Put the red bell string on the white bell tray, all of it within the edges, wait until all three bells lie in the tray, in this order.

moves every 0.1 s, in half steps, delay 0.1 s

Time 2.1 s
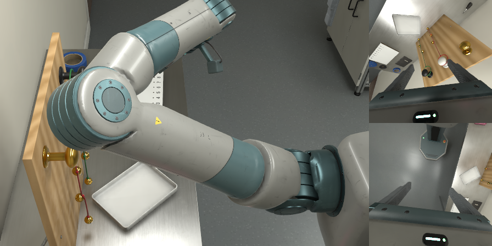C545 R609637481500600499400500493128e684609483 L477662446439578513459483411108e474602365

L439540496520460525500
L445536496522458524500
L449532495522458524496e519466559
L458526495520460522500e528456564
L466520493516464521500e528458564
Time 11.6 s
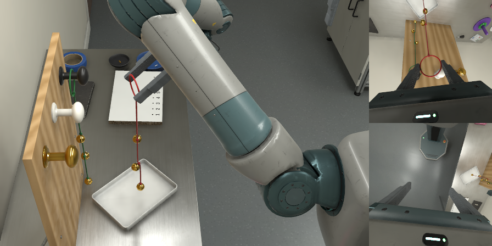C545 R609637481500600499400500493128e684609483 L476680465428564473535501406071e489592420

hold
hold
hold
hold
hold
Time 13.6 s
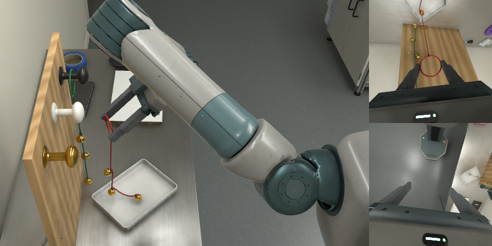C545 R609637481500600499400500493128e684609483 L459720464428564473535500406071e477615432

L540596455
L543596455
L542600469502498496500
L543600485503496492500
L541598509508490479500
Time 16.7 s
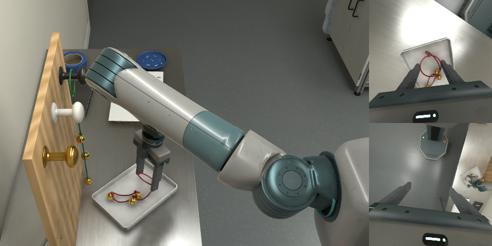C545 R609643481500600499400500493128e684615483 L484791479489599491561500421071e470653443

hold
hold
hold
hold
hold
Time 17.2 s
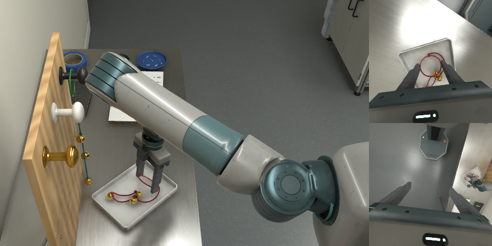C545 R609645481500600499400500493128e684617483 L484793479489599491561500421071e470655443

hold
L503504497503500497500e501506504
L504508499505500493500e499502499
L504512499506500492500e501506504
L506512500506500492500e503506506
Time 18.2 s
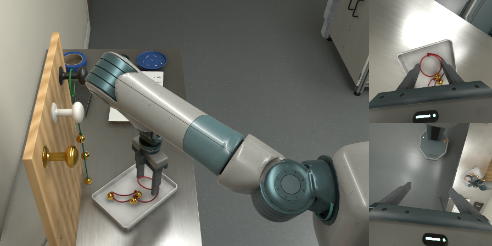C545 R609645481500600499400500493128e684617483 L484796480494600496561500421071e470655443

hold
hold
hold
L503498497500500500516
hold
hold
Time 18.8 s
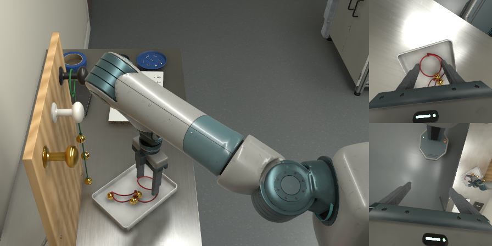C545 R609645481500600499400500493128e684617483 L484796480495600496561500421087e470655443

L501498499
L501492499
L501480499
L503458497
L507432499
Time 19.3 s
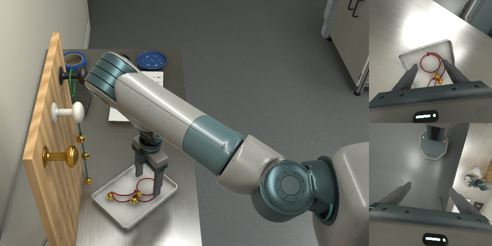C545 R609645481500600499400500493128e684617483 L484794480495600496561500421087e469653442

L517408504
L538390512
L554384518
L567386523
L566402521
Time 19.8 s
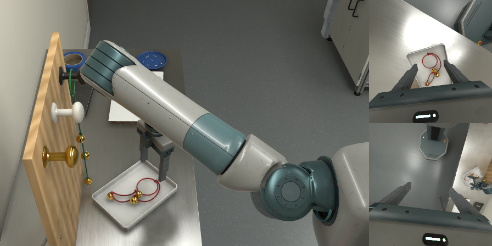C545 R609645481500600499400500493128e684617483 L490776482495600496561500421087e470643437

L557422518
L541448512
hold
L511488500
hold
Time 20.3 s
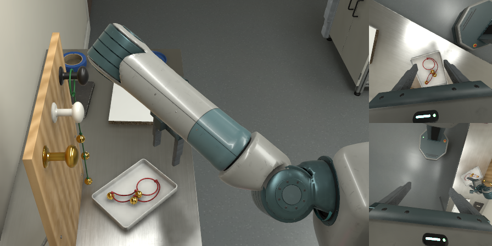C545 R609645481500600499400500493128e684617483 L499763485494600496561500421087e474633437

hold
hold
L501498499
hold
hold
hold
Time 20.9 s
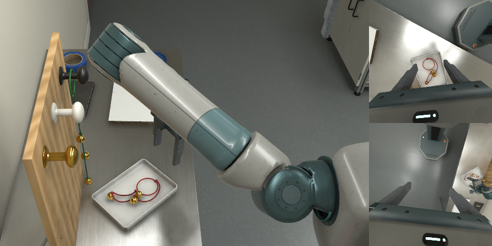C545 R609645481500600499400500493128e684617483 L499763485494600496561500421087e474633437

hold
hold
hold
hold
hold
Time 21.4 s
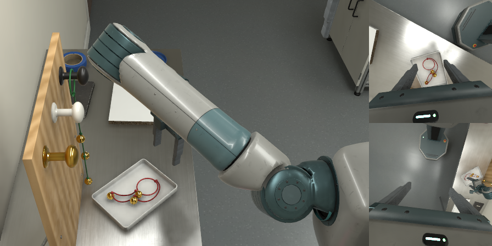C545 R609645481500600499400500493128e684617483 L499763485495600496561500421087e474633437

done
